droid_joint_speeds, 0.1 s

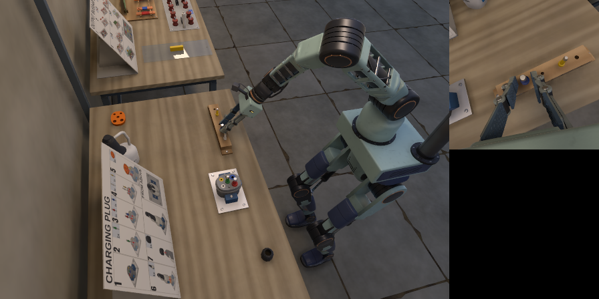R joints -8 46 -46 127 120 41 58, 503 -234 74, 56 -12 -82, -20 -98 0, 31. Torso joints 390. Base. Camera 745 565 999, -18 -58 -79, -97 24 4

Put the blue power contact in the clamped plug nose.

[0.00, 0.01, 0.00, 0.00, 0.01, 0.01, -0.01, 1.00, 0.000, 0.000, 0.000, 0.00]
